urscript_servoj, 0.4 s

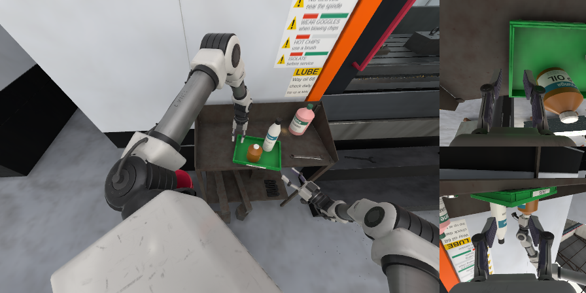R joints 80 -11 61 105 -75 17, 588 74 46, 13 98 -13, -99 13 -2, 55. L joints 112 22 85 -10 -35 24, 548 389 73, -13 -9 -99, 58 -82 0, 37. Torso joints 829. Camera 108 56 747, 40 44 -81, 74 -67 0
servoj([1.3984, -0.1943, 1.0691, 1.8310, -1.3172, 0.2891]) # right
rq_move(108) # right
servoj([1.9554, 0.3755, 1.4859, -0.1688, -0.6028, 0.4210]) # left
rq_move(158) # left
set_torso([0.829])

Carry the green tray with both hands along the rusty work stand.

servoj([1.3583, -0.2087, 1.0290, 1.8788, -1.3102, 0.3011]) # right
servoj([1.9326, 0.3734, 1.4516, -0.1395, -0.6276, 0.3950]) # left
